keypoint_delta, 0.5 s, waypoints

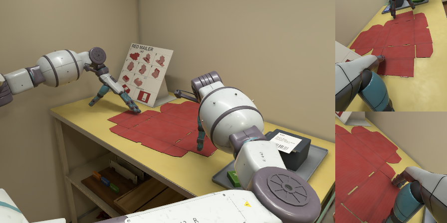R 147 499 899, -5 99 -10, 46 11 88, 119, tips 21 -14 152, 30 130 153, 6 133 154. L -270 509 1205, -22 97 -12, -97 -21 8, 119, tips 20 35 142, 38 -178 119, 9 -190 126. Base. Camera 1377, 0 40 92, 100 0 0

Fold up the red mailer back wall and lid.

R459504451496496497495502497t500500500i500500500m500491502 L468503464495495498493502500t500502499i500497495m490492487 B500499500
